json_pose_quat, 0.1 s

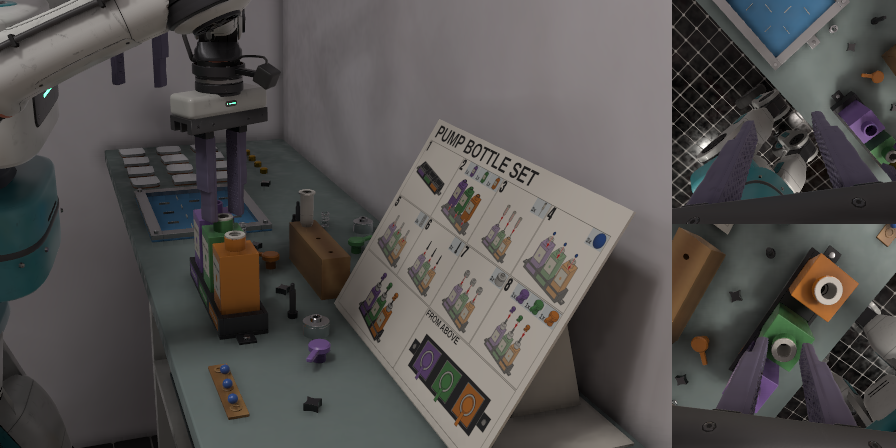R 361 19 142, 0 0 -100, -82 -57 0, 35. L 250 240 289, 0 0 -100, 91 -42 0, 59. Base. Camera 307 -1092 509, 18 93 -33, 98 -18 2
{"right": {"position": [0.361, 0.019, 0.142], "rotation": [0.000, 0.887, -0.462, 0.000], "gripper": 0.035}, "left": {"position": [0.250, 0.240, 0.289], "rotation": [0.000, -0.844, -0.536, -0.001], "gripper": 0.059}, "base": [0.000, 0.000, 0.000]}

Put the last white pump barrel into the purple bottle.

{"right": {"position": [0.362, 0.012, 0.161], "rotation": [0.000, 0.877, -0.481, 0.000]}, "left": {"position": [0.270, 0.233, 0.289]}}
